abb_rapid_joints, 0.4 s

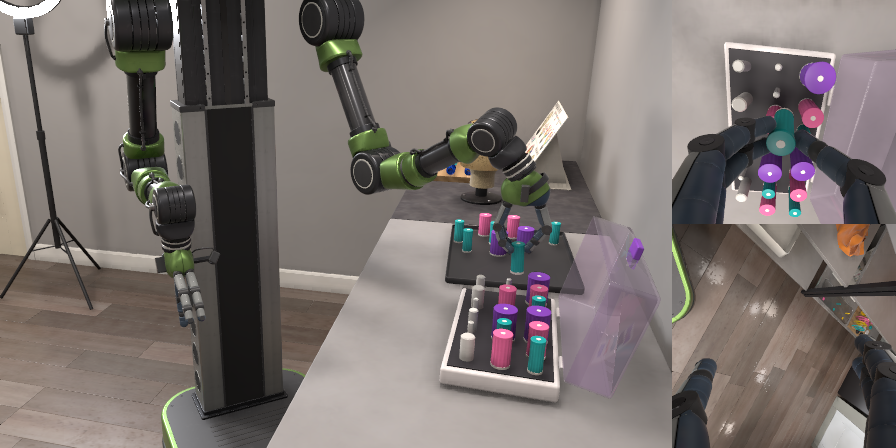R joints 0 -28 125 0 -108 0, 335 -219 32, 49 0 -87, 87 0 49, 126, tips 0 -75 146, 12 74 147, -12 74 147. L joints 14 22 98 -21 -85 -151, 606 390 185, 0 0 -100, 67 74 0, 16, tips 0 17 145, 12 -16 147, -12 -17 146. Torso joints 622. Base. Camera 1506 -439 636, -85 40 -33, 43 90 0
T_ROB_R: MoveAbsJ [-0.2,-27.6,125.1,0.3,-107.8,0.4], vmax, fine, tool0;
T_ROB_R: g_MoveTo 126.1;
T_ROB_R: Set_thumb [0.0,-74.9,145.6];
T_ROB_R: Set_index [11.5,73.7,146.7];
T_ROB_R: Set_middle [-11.5,73.7,146.7];
T_ROB_L: MoveAbsJ [13.7,21.9,98.2,-21.2,-85.4,-150.8], vmax, fine, tool0;
T_ROB_L: g_MoveTo 16.4;
T_ROB_L: Set_thumb [0.0,16.8,144.5];
T_ROB_L: Set_index [11.5,-16.1,146.7];
T_ROB_L: Set_middle [-11.5,-17.3,146.4];
Set_torso [622.0];
Set_base [0.0,0.0,0.0];

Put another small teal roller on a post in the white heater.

T_ROB_R: MoveAbsJ [-0.2,-27.6,125.2,0.3,-107.8,0.4], vmax, fine, tool0;
T_ROB_R: Set_index [11.5,73.6,146.8];
T_ROB_R: Set_middle [-11.5,73.6,146.8];
T_ROB_L: MoveAbsJ [7.4,24.8,88.9,-20.5,-79.3,-149.9], vmax, fine, tool0;
T_ROB_L: g_MoveTo 1.3;
T_ROB_L: Set_thumb [0.0,5.1,140.0];
T_ROB_L: Set_index [11.5,-5.6,143.1];
T_ROB_L: Set_middle [-11.5,-7.5,143.3];
Set_base [-0.1,0.0,0.0];
